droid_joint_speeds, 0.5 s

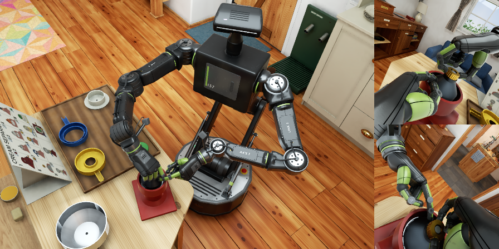R joints 87 17 -73 56 106 -76 -49, 585 -31 941, 0 0 -100, 9 100 0, 16, tips 16 24 106, 20 67 108, 7 43 71, -10 40 63, -21 40 58. L joints 66 40 -87 118 -1 -47 150, 513 -10 903, 29 -86 -41, -95 -30 -4, 0, tips 32 -78 95, 29 -111 121, 6 -40 64, -10 -37 59, -22 -38 54. Torso joints 336. Base. Camera 1061 376 1965, -57 -31 -76, -52 85 3

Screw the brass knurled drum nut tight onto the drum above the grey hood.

[0.19, 0.27, -0.44, 0.87, -0.96, 0.48, 2.41, 0.99, 0.002, 0.005, -0.002, 0.001, -0.005, -0.002, 0.000, 0.000, -0.009, 0.000, 0.000, -0.008, 0.000, 0.003, -0.005, -0.01, 0.00, 0.00, -0.01, -0.01, 0.01, 0.00, 1.00, 0.000, 0.000, 0.000, 0.000, 0.003, -0.001, 0.000, 0.000, 0.000, 0.000, 0.000, 0.000, 0.000, 0.000, 0.000, 0.002, 0.000, 0.000, 0.000]
